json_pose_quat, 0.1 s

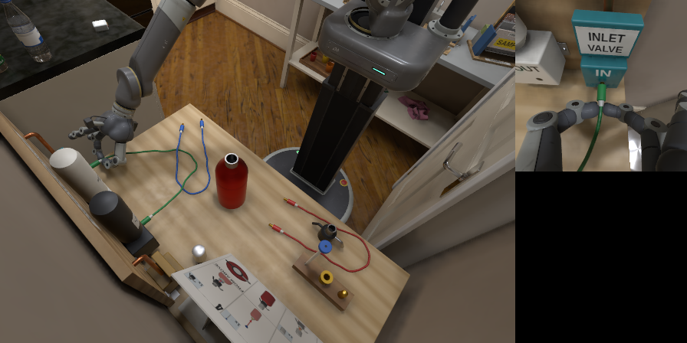R 720 -448 52, 68 -3 -73, -3 -100 1, 3, tips 0 -15 159, 30 125 157, 0 12 161, -30 125 157. Camera 816 195 792, -46 -29 -84, -63 77 8
{"arm": {"position": [0.720, -0.448, 0.052], "rotation": [0.009, 0.930, -0.015, 0.367], "gripper": 0.003, "thumb": [0.000, -0.015, 0.159], "index": [0.030, 0.125, 0.157], "middle": [0.000, 0.012, 0.161], "ring": [-0.030, 0.125, 0.157]}}

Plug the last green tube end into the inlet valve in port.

{"arm": {"position": [0.722, -0.449, 0.054], "gripper": 0.000, "thumb": [0.000, -0.008, 0.154], "index": [0.030, 0.122, 0.160], "middle": [0.000, -0.001, 0.153], "ring": [-0.030, 0.122, 0.160]}}
